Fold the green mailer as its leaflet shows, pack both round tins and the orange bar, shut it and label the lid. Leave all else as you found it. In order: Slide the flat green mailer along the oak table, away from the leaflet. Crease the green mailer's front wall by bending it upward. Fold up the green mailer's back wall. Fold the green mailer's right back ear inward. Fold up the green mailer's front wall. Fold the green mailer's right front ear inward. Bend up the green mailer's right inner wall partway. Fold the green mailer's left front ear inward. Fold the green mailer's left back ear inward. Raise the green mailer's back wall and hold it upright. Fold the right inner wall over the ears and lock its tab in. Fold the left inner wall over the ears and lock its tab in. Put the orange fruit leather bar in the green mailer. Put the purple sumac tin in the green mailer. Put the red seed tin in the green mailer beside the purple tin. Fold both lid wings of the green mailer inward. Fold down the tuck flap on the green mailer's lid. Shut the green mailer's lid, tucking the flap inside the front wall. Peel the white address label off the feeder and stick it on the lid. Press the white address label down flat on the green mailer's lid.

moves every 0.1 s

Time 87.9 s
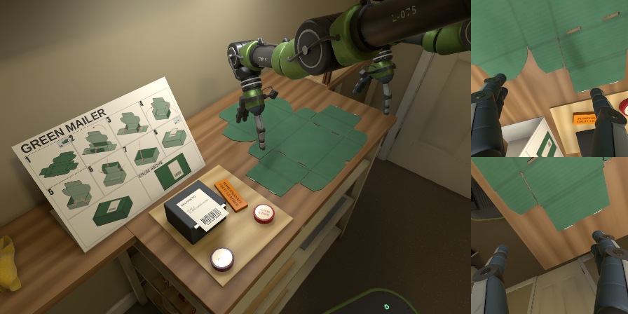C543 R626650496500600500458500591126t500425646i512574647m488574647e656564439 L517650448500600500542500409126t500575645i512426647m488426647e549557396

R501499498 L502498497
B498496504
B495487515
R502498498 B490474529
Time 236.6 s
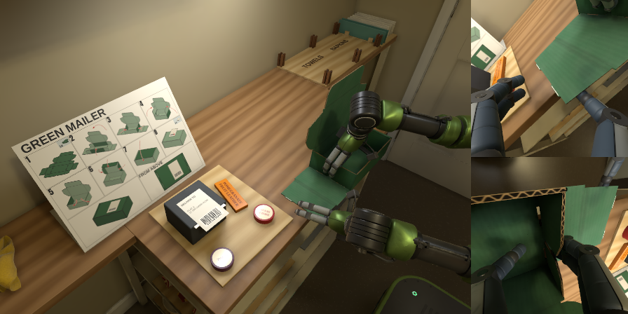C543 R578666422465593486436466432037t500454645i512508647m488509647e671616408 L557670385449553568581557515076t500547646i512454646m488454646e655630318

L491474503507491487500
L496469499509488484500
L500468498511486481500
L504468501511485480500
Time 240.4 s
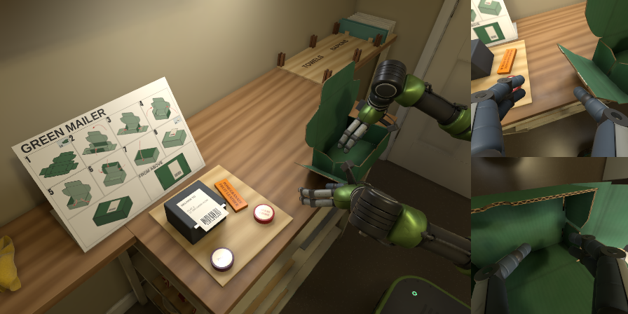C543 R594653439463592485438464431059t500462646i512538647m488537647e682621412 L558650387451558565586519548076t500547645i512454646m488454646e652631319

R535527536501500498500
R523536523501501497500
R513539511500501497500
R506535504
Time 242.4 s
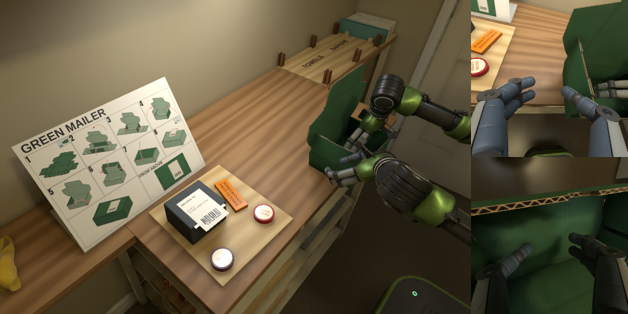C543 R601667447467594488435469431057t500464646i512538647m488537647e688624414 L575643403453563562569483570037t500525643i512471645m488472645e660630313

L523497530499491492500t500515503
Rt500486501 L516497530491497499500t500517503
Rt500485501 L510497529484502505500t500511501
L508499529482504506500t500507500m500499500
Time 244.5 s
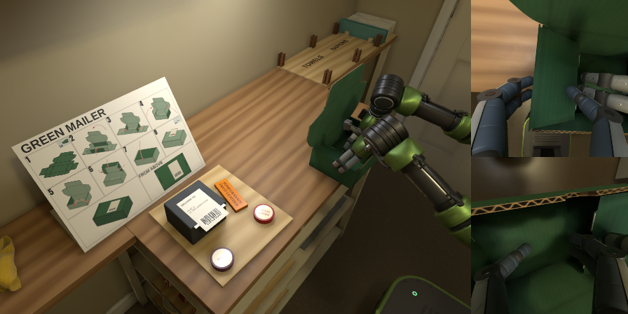C543 R601667446467594488435468431058t500462645i512538647m488537647e688624414 L586658424474592531568494573049t500534645i512468647m488468647e641630329

Rt500481501 L498513500483501486500t500495500i500499500m500499500
L497511500485501489500t500499500i500501500m500501500
L497509499488500491500t500496499i500505499m500504499
Rt500481500 L497509498491500493500t500496499i500505499
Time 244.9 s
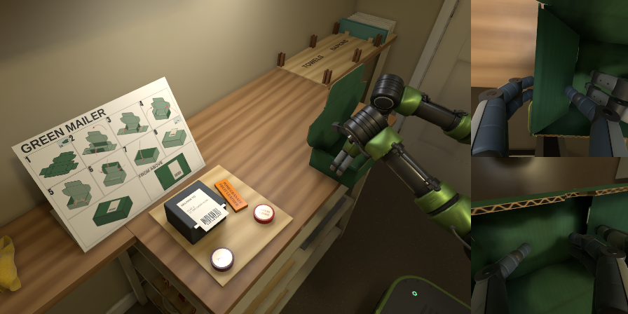C543 R601667446467594488435468431059t500462646i512538647m488537647e688624414 L585662423488598515568497573044t500531645i512470647m488470647e634628337

L497508498494500494500t500495499i500505499m500505499
L497508498496501495500t500495500i500503500m500504500
L497507498499500496500t500496500i500503500m500503500
L497507497500500497500t500496500i500503500m500503500
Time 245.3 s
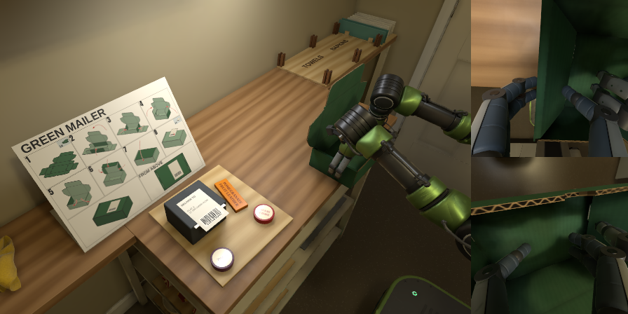C543 R601667446467594488435468431059t500462646i512538647m488537647e688624414 L585664422493599510568497573036t500528645i512475646m488475646e631627340

L497506497t500496500i500503500m500503500
Rt500480500 Lt500496500i500503500m500503500
L499503499t500496500i500503500m500503500
L499501499t500496499i500503500m500503500
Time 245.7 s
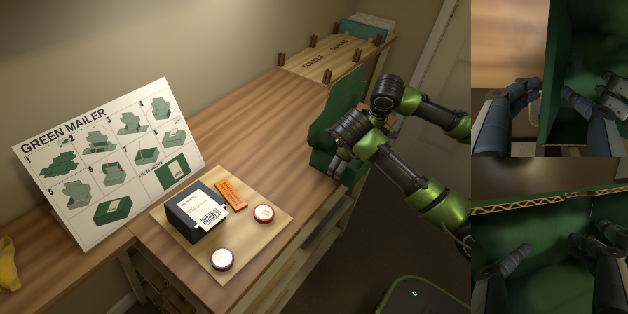C543 R601667446467594488435468431059t500462646i512538647m488537647e688624414 L584666421496599511568495574030t500525645i512478646m488478646e631627339

L499500499501500499500t500495499i500503500m500503500
L498500499502500498500t500494498i500504499m500504499
L498500499503500497500t500493498i500504499m500504499
L498500498503500498500t500492498i500504499m500504499
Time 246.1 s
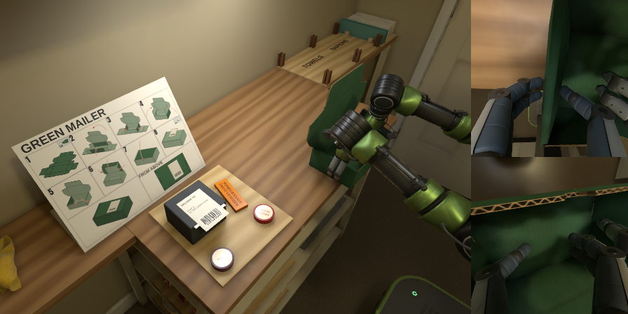C543 R601667446467594488435468431059t500462646i512538647m488537647e688624414 L584666421497599512567493573023t500523644i512483645m488482645e630627339

L499499499503500498500t500491498i500504499m500504499
L499499499t500491498i500504499m500504499
L499499499t500489497i500504499m500504499
Rt500479500 L498499499501500499500t500488497i500505499m500505499
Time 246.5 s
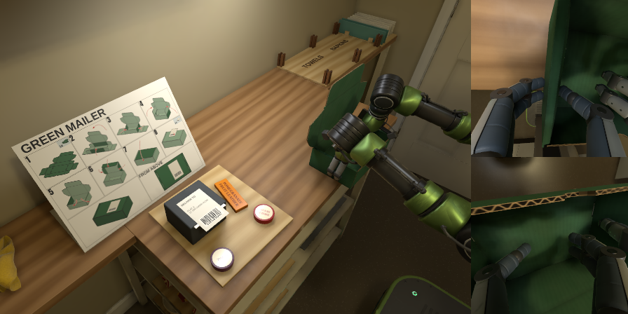C543 R601667446467594488435468431059t500462646i512538647m488537647e688624414 L583666421499599515567490573020t500522645i512485645m488485645e630627338

Lt500487496m500505499
L498499498t500486495i500506498m500506498
L498499498501500500500t500485495i500506498m500506498
Rt500479499 Lt500484494i500506498m500507498
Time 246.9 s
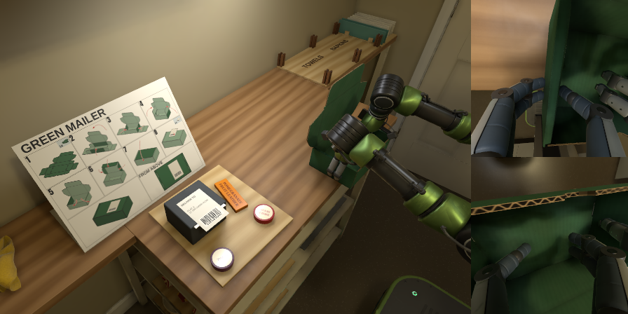C543 R601667446467594488435468431059t500462646i512538647m488537647e688624414 L583666420500599516567488573019t500522645i512486645m488486645e630627338

Lt500483494i500507498
L498499499500500500500t500482493i500507497
Lt500481493i500508497m500508497
Lt500480492
Rt500478500 Li500509497m500509497
Lt500479491m500509496
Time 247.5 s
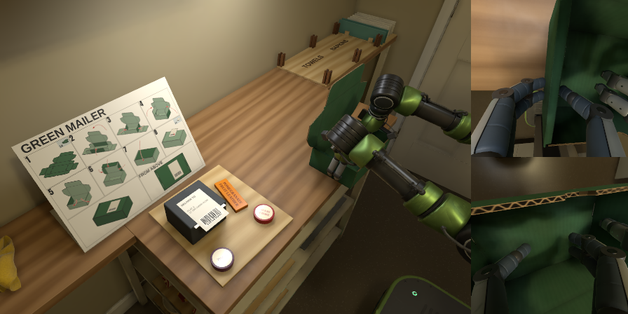C543 R601667446467594488435468431059t500462645i512538647m488537647e688624414 L583666420501599516567488573018t500522645i512487645m488487645e630627338

Lt500478491i500510496m500510496
L498500498
L498499498500500500500t500477490i500511496m500511496
Lt500476489i500511495m500511495
